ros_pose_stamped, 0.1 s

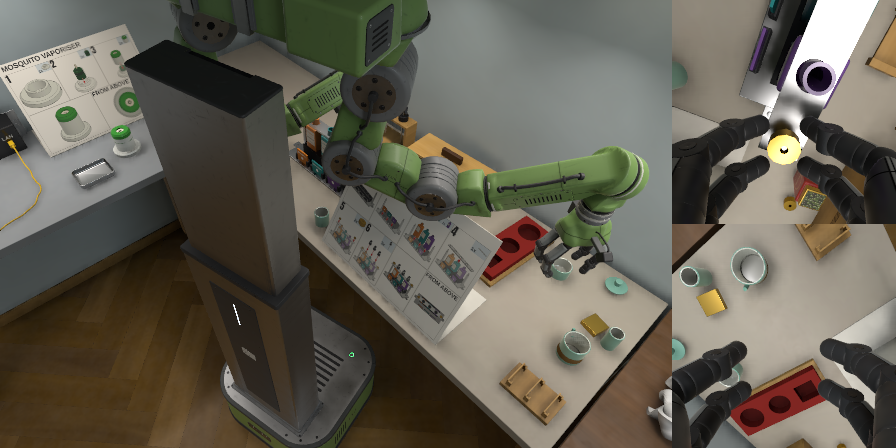R 228 -579 236, 0 0 -100, -65 76 0, 56, tips 18 -36 146, 18 36 147, -18 36 147, -18 -36 146. L 383 8 153, 0 0 -100, 99 11 0, 23, tips 18 19 147, 18 -19 147, -18 -19 146, -18 19 147. Base. Camera -528 -538 1039, 54 38 -75, 57 -82 -1
right_pose: {position: {x: 0.2279, y: -0.5789, z: 0.2363}, orientation: {x: -0.347, y: 0.938, z: 0.001, w: 0.001}}
right_gripper: {position: 0.0561}
right_thumb: {thumb_x: 0.0183, thumb_y: -0.0360, thumb_z: 0.1463}
right_index: {index_x: 0.0184, index_y: 0.0361, index_z: 0.1466}
right_middle: {middle_x: -0.0184, middle_y: 0.0360, middle_z: 0.1465}
right_ring: {ring_x: -0.0184, ring_y: -0.0358, ring_z: 0.1464}
left_pose: {position: {x: 0.3833, y: 0.0082, z: 0.1527}, orientation: {x: -0.667, y: -0.745, z: -0.002, w: 0.000}}
left_gripper: {position: 0.0228}
left_thumb: {thumb_x: 0.0184, thumb_y: 0.0194, thumb_z: 0.1465}
left_index: {index_x: 0.0184, index_y: -0.0194, index_z: 0.1466}
left_middle: {middle_x: -0.0184, middle_y: -0.0193, middle_z: 0.1463}
left_ring: {ring_x: -0.0184, ring_y: 0.0193, ring_z: 0.1465}
base: {forward: 0.0000, left: 0.0000, turn_left: 0.000}

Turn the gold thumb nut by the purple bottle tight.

right_pose: {position: {x: 0.2280, y: -0.5789, z: 0.2362}, orientation: {x: -0.347, y: 0.938, z: 0.001, w: 0.001}}
right_gripper: {position: 0.0569}
right_thumb: {thumb_x: 0.0183, thumb_y: -0.0365, thumb_z: 0.1462}
right_index: {index_x: 0.0184, index_y: 0.0364, index_z: 0.1466}
right_middle: {middle_x: -0.0184, middle_y: 0.0363, middle_z: 0.1466}
right_ring: {ring_x: -0.0184, ring_y: -0.0366, ring_z: 0.1464}
left_pose: {position: {x: 0.3834, y: 0.0079, z: 0.1522}, orientation: {x: -0.478, y: -0.878, z: -0.002, w: 0.002}}
left_gripper: {position: 0.0226}
left_thumb: {thumb_x: 0.0183, thumb_y: 0.0186, thumb_z: 0.1466}
left_index: {index_x: 0.0184, index_y: -0.0198, index_z: 0.1463}
left_middle: {middle_x: -0.0184, middle_y: -0.0199, middle_z: 0.1467}
left_ring: {ring_x: -0.0184, ring_y: 0.0194, ring_z: 0.1465}
